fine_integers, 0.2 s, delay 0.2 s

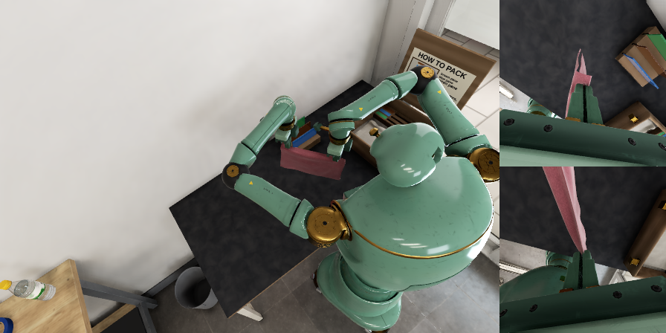R 335 52 287, 1 0 -100, 71 -70 0, 2. L 471 193 289, -2 1 -100, 71 -70 -2, 2. Base. Camera -179 392 1203, 56 -2 -83, -31 -93 -19
33470,5216,28740,28948,12138,89,244,47084,19342,28859,-28814,-12077,222,206,0,0,0

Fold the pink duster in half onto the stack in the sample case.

33435,5084,28741,28949,12143,65,476,47125,19266,28871,-28793,-12059,173,453,2523,-6292,-2325
